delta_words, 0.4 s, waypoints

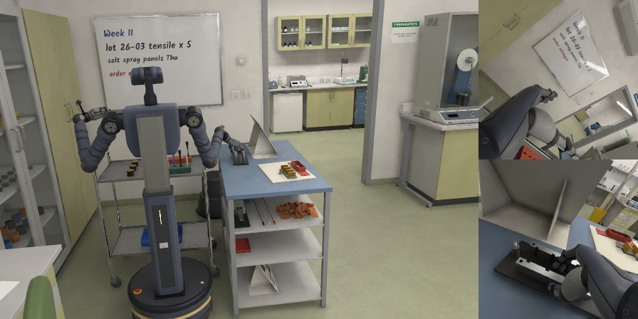R -54 753 2501, 1 95 31, 100 -2 4, 31, tips 15 24 124, 24 70 125, 6 70 125, -10 41 64, -22 39 59. L -895 381 2373, 86 -8 50, 50 -4 -87, 96, tips 15 12 123, 21 -106 124, 4 -106 125, -13 -107 122, -28 -104 102. Base. Camera 1661, -1 31 95, 100 4 0

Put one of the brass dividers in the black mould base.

R right 36 up 55 near 34 tipnear 4 ccw 11 close 1t500500500i499500500m500499500r500499501l500500500 L right 0 B500500500
